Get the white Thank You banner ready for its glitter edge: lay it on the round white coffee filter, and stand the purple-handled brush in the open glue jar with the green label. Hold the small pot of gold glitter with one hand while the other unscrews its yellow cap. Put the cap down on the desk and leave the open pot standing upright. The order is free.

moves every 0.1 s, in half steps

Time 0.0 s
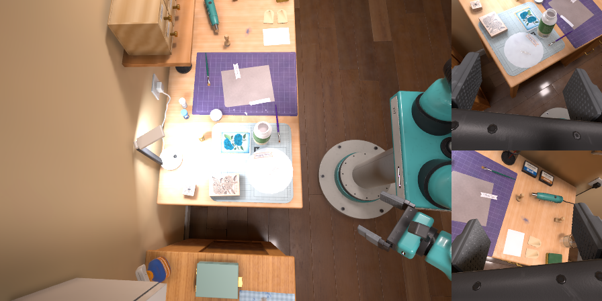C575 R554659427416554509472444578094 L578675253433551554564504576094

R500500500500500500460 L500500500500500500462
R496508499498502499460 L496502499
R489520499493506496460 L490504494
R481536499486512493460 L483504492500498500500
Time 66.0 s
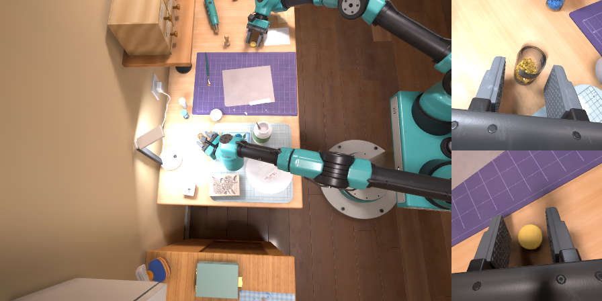C575 R515775452468562428408500540042 L456777336432547556564500577046

R500458500 L522482482
R501436502 L535472470
R500422500 L540452463
R500420500 L540434464
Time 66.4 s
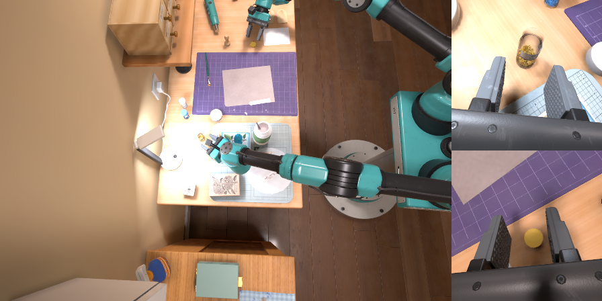C575 R515762452468562428409500540042 L463770330432547556564500577046

R500428500 L534428472
R500450500 L524446481
R500472500 L515466488
R500490500
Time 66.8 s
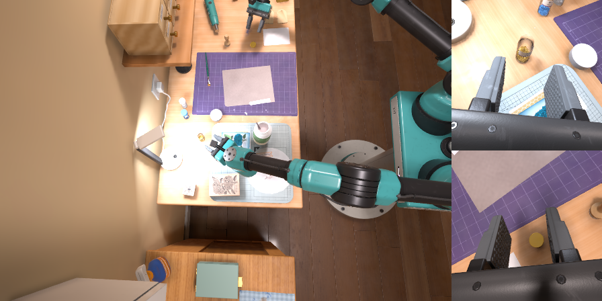C575 R515751452468562428408500540042 L469758325432547556564500577046

R500498500
hold
hold
hold
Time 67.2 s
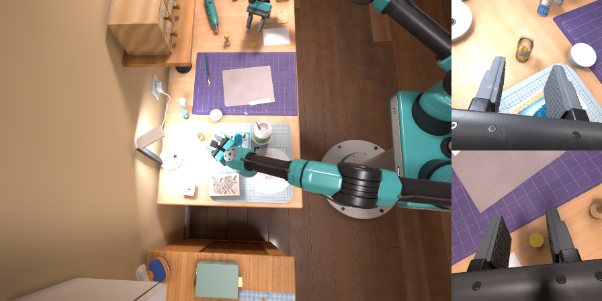C575 R515750452468562428408500540042 L469758325432547556564500577046

hold
hold
hold
hold
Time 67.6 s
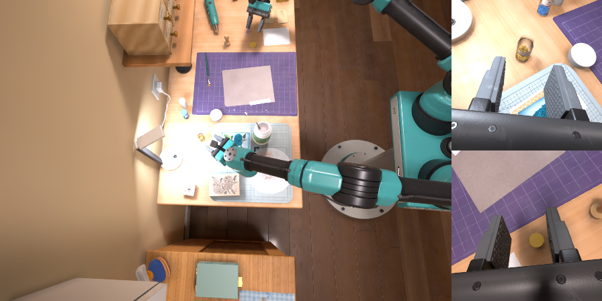C575 R515750452468562428408500540042 L469758325432547557564500577046

done
